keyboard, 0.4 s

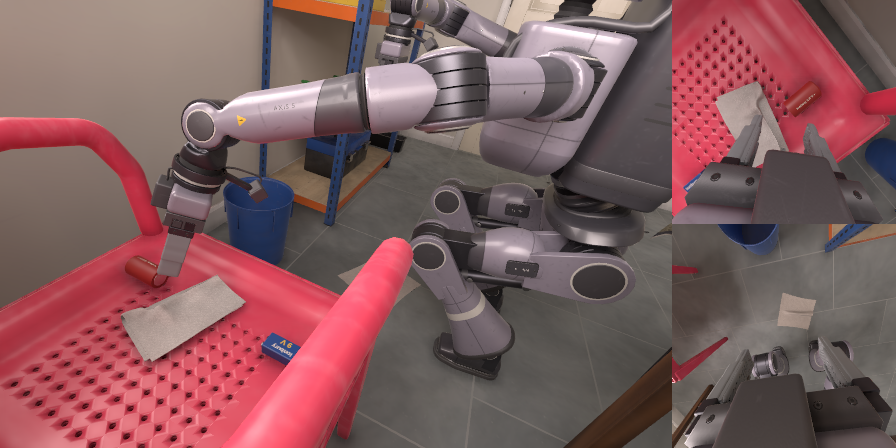R 160 175 929, 0 100 0, 43 0 90, 94. L -196 347 398, -29 95 -15, -24 7 97, 60. Camera 842, 8 54 84, 99 -15 0

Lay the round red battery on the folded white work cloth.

L> a22 r4 w4 k3 e15 j5 x3
